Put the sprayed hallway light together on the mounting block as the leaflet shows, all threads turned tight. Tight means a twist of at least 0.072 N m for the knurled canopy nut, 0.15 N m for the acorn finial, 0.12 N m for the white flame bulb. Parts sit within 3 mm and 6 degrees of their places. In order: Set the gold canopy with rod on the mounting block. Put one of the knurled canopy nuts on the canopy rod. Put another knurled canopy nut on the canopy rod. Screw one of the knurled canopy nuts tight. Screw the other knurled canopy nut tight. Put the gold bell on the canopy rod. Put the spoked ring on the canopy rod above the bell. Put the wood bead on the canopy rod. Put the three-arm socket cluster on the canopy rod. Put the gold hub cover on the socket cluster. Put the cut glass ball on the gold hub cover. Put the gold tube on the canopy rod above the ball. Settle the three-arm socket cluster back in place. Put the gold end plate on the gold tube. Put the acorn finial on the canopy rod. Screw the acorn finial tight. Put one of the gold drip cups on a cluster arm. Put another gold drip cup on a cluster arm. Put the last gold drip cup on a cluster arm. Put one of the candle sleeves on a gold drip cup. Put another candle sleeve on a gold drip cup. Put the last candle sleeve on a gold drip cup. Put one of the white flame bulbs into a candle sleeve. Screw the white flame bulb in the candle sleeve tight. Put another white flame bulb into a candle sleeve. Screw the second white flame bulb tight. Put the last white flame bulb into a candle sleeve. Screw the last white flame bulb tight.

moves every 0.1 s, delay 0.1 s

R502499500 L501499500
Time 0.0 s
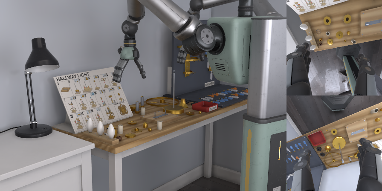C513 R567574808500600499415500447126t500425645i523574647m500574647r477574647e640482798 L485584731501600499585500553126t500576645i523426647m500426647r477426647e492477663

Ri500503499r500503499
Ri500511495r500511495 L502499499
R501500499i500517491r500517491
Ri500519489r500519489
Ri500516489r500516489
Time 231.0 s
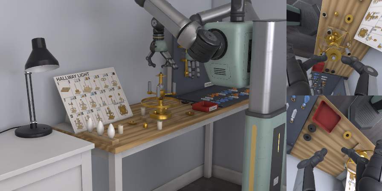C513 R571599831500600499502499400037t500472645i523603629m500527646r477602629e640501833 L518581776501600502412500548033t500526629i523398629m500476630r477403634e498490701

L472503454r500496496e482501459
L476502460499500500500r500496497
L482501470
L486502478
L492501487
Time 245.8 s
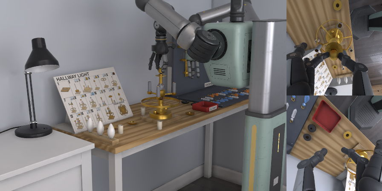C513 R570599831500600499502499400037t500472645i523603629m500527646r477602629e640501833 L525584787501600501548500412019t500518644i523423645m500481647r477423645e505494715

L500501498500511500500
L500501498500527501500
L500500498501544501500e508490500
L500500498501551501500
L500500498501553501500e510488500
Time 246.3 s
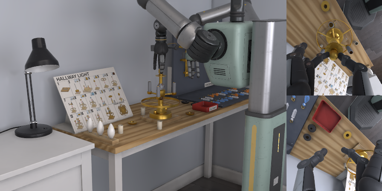C513 R570599831500600499502499400037t500472645i523603629m500527646r477602629e640501833 L524585787501600501492501400019t500518644i523423645m500481647r477423645e507491715

L500500499500554501500
L501500499501554501500
L501499499501555501500e512489499
L501500499501553501500
L501500499500554501500
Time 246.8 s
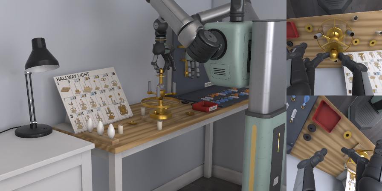C513 R570600831500600499502499400037t500472645i523603629m500527646r477602629e640501833 L524585787501600501411501454019t500518644i523423645m500481647r477423645e513484714

L501499498500553501500e514489501
L501500498501554501500
L501500498501553500500
L502499498500553500500
L502500498500553501500e507497503
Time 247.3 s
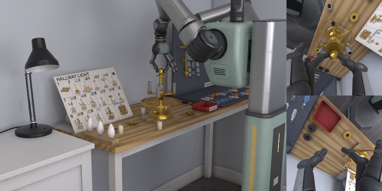C513 R570600831500600499502499400037t500472645i523603629m500527646r477602629e640501833 L524585788502600501413501548019t500519645i523423645m500482647r477423645e520479714

L501500498501554501500e502501502
L501500498501554501500e499502501
L501500498501554501500e500502502
L501500498501553501500e500502502
L501500498501553501500e500502502
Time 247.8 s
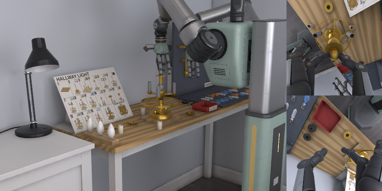C513 R570600831500600499502499400037t500472645i523603629m500527646r477602629e640501833 L524585788501600501494499600019t500519645i523423645m500482647r477423645e521478714

L501500497500553501500e500501502
L501500497500554501500e500501503
L501500498501553501500e499502502
L501500497501553501500e499502501
L501500497501553501500e500502502
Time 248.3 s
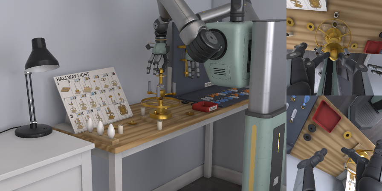C513 R570600831500600499502499400037t500472645i523603629m500527646r477602629e640501833 L524585788501600501580498559019t500519645i523423645m500482647r477423645e521478714

L501500497500553501500e500501502
L501500497500553501500e502500502
L501500498501554501500
L501499497501550501500
L500499498500533501500
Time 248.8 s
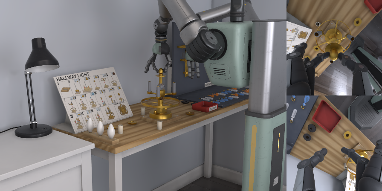C513 R570599831500600499502499400037t500472645i523603629m500527646r477602629e640501833 L525585787501600501594499467019t500518644i523423645m500481647r477423645e525476714

L500500498500511500500
hold
hold
L499499498500498500500t500494498m500511496
L499499499500493500500t500498499m500504499
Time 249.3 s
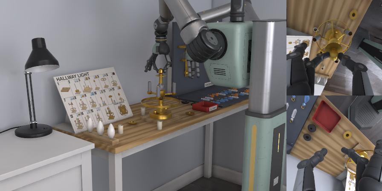C513 R570599831500600499502499400037t500472645i523603629m500527646r477602629e640501833 L525585787501600501591499458019t500518644i523423645m500481647r477423645e525476714

L499499499500475500500t500501500m500499500
L499499498500456499500
L499499498500448499500m500499500
L499499498500446499500t500501500m500499500
L500499499499446499500t500503500i500498499m500497500r500498499
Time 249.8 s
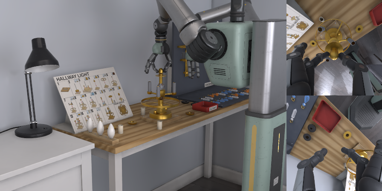C513 R570599831500600499502499400037t500472645i523603629m500527646r477602629e640501833 L524585787501600501595498530024t500521645i523423645m500480647r477423645e518480713

L500499498499445499500
L500500498500446499500t500502499
L500500498500446499500e489511502
L501499498499447499500
L501499498499447499500t500499500
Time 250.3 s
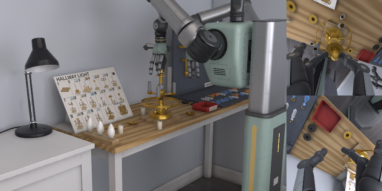C513 R570600831500600499502499400037t500472645i523603629m500527646r477602629e640501833 L524585787501600501534498594029t500524644i523421644m500477647r477421644e512485714

L501500498499447499500
L500500499499447499500i500498499r500498499
L500499498500446499500
L500499498500446499500e493511503
L501499498499446499500
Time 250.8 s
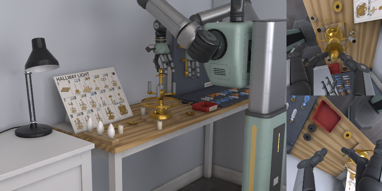C513 R570600831500600499502499400037t500472645i523603629m500527646r477602629e640501833 L525585787502600501432500573029t500523644i523420643m500477647r477420643e506493715

L501499499499446499500e499504504
L501500499499446499500
L501499499499446499500e502500502
L500500499500445499500t500501500i500493497r500493497e501501501
L500499498500447499500e502499501
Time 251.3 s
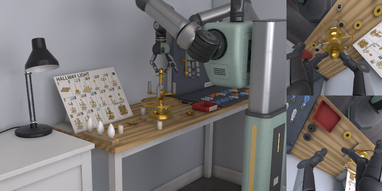C513 R570600831500600499502499400037t500472645i523603629m500527646r477602629e640501833 L525585788501600501402502481029t500523644i523418643m500477647r477418643e505494716

L500499498500447499500i500488493r500490494
L500499499499446499500i500488492r500488492e501500502
L500500499499446499500i500488491m500501499r500488492
L500499499500446499500i500491493r500491494e502499501
L500499498500446499500r500495495e502499500
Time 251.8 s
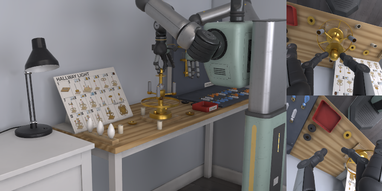C513 R570600831500600499502499400037t500472645i523603629m500527646r477602629e640501833 L525585788501600501462501407029t500524645i523401632m500478646r477401632e505494716

L499498498500446499500i500497497r500497497e502498501
L500499498500446499500i500498498r500497497
L499500498500449499500e496508503
L499500499500469499500
L500499499
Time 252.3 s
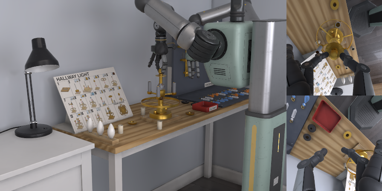C513 R570600831500600499502499400037t500472645i523603629m500527646r477602629e640501833 L524585788501600501547500412028t500524645i523398629m500478646r477400632e504496716

L501499498500498500500r500496496
hold
hold
L500499499500501500500t500499500m500501500r500497497
L500500499500502500500t500496500m500504500
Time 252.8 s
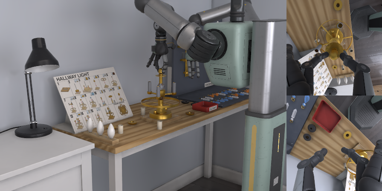C513 R570599831500600499502499400037t500472645i523603629m500527646r477602629e640501833 L524585788501600501548500412028t500524645i523398629m500478646r477400632e504496716

L501500499500502500500
L501499498500506500500t500496500m500504500r500497497
L501499498501524500500t500499500m500501500
L501499499501544501500t500497499i500502502m500507498r500498498
L500499499501552501500t500493498i500504504m500512496r500501501e510488500
